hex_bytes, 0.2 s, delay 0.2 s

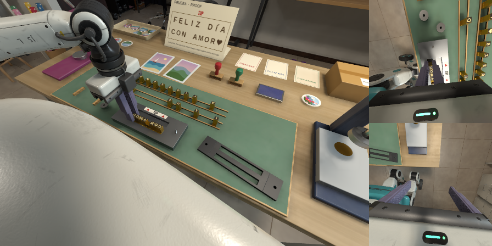R 390 139 -104, 0 100 0, 82 0 -58, 128. L -166 369 311, 0 100 0, 47 0 88, 13. Base. Head 35 53. Camera 1178, 0 80 60, 100 0 0

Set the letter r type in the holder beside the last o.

800800800800800800000800800800800800800C80800800800800800
